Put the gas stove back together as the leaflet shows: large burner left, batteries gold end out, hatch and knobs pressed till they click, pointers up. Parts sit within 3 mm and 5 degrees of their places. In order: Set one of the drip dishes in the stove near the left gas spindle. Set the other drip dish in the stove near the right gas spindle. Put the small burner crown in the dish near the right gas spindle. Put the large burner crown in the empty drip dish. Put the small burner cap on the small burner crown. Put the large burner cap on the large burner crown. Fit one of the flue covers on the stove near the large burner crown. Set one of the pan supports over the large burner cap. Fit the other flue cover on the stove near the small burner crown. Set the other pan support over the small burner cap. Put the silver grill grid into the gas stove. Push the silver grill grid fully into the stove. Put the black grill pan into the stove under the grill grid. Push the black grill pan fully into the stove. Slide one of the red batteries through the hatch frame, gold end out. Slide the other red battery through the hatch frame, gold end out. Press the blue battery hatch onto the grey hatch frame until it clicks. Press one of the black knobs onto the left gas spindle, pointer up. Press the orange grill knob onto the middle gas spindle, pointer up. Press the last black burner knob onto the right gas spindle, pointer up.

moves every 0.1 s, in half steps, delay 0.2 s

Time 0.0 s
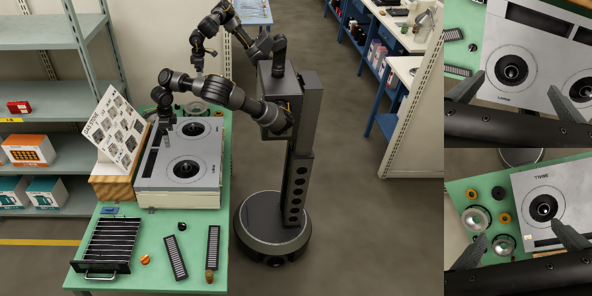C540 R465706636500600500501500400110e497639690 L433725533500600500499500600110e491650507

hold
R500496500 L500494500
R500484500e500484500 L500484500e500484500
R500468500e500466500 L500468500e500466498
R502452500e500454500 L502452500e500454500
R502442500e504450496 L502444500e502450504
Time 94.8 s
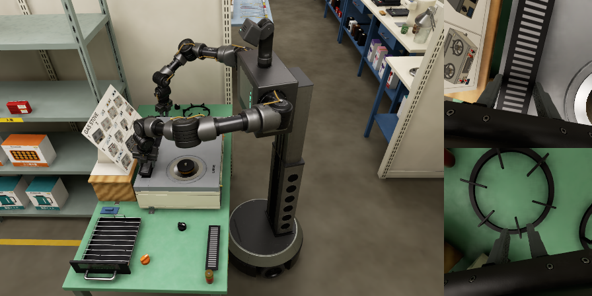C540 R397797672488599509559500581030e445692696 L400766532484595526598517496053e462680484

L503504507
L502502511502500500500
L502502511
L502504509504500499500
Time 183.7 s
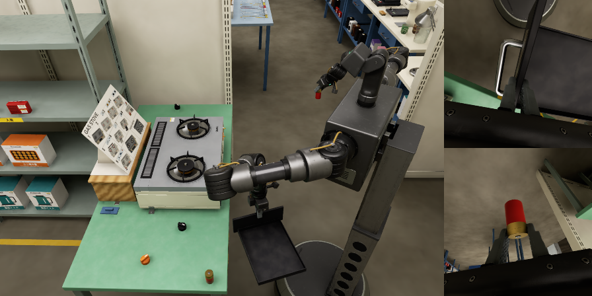C540 R640759684472583548412497453032e716684632 L533786471503600494523493403010e493693435

L551504567501548497500e510496636
L549504571501548497500e519494630
L548502574501548497500e528504619
L546502575501548497500e533506608
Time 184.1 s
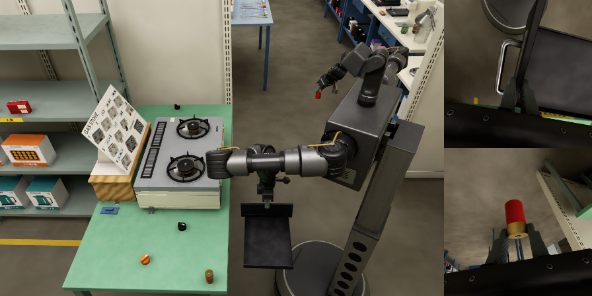C540 R640759684472583548412497453032e716684632 L544788485504600494488495401010e493695461

L546502575502546499500e537506603
L543502577502546499500e542504597
L543502577502546499500e544502589
L541500581502548499500e544498582
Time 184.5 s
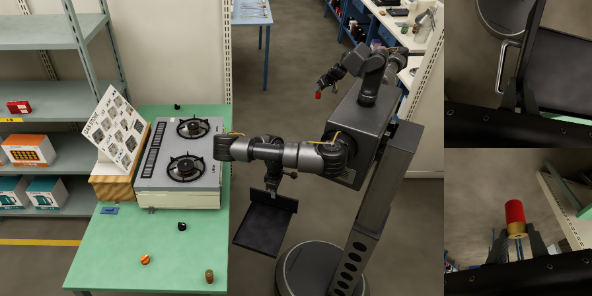C540 R640759684472583548412497453032e716684632 L553789500503600495455497411010e499697483

L540500584502548499500e549498578
L536500584500548500500e548494574
L532500585503546501500e548492567
L527498588503546501500e546490560
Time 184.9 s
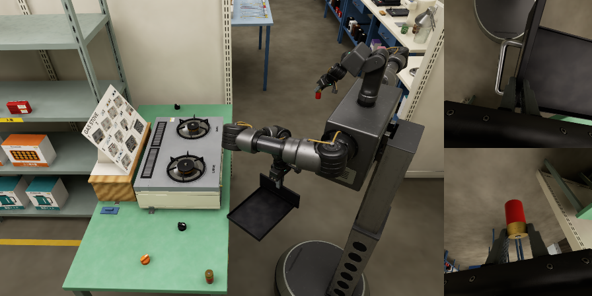C540 R640759684472583548412497453032e716684632 L562790517503600496427499432010e508698500

L520496590503546501500e550488558
L514496592501546502500e546484553
L506496593502548503500e546482549
L494492591502548503500e541476542
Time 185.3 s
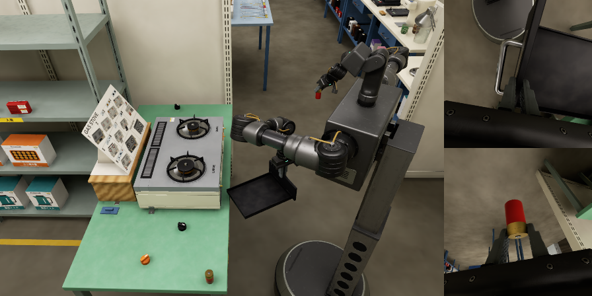C540 R640759684472583548412497453032e716684632 L568791535503600497408502460010e517696512

L483490589502546503500e535482534
L474490576502540503500e526490524
Re502494499 L472490558503532505500e519488516
L478492532502518503500e512488511
